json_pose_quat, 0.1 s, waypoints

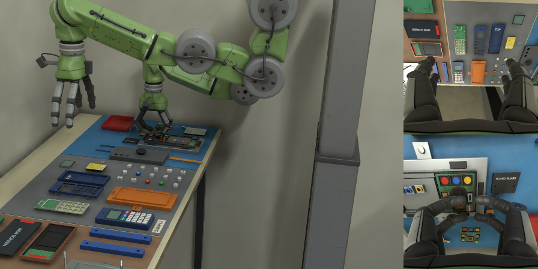R 469 -184 884, 0 0 -100, 100 0 0, 13, tips 18 -14 130, 18 14 131, -18 14 130, -18 -14 130. L 542 284 1110, 0 0 -100, 0 -100 0, 126, tips 18 74 147, 18 -74 147, -18 -74 147, -18 74 147. Base. Camera -27 1606 1616, 17 -92 -37, -98 -20 4
{"right": {"position": [0.469, -0.184, 0.884], "rotation": [0.001, -0.709, -0.705, -0.001], "gripper": 0.013, "thumb": [0.018, -0.014, 0.130], "index": [0.018, 0.014, 0.131], "middle": [-0.018, 0.014, 0.130], "ring": [-0.018, -0.014, 0.130]}, "left": {"position": [0.542, 0.284, 1.110], "rotation": [0.000, -1.000, 0.000, 0.001], "gripper": 0.126, "thumb": [0.018, 0.074, 0.147], "index": [0.018, -0.074, 0.147], "middle": [-0.018, -0.074, 0.147], "ring": [-0.018, 0.074, 0.147]}, "base": [0.000, 0.000, 0.000]}

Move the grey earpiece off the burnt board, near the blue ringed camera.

{"right": {"position": [0.468, -0.185, 0.883], "rotation": [0.000, -0.704, -0.710, -0.002], "gripper": 0.010, "thumb": [0.018, -0.011, 0.130], "index": [0.018, 0.012, 0.130], "middle": [-0.018, 0.011, 0.130], "ring": [-0.018, -0.011, 0.130]}, "left": {"position": [0.542, 0.283, 1.110], "rotation": [0.001, -1.000, 0.000, 0.001]}, "base": [0.000, -0.001, 0.000]}
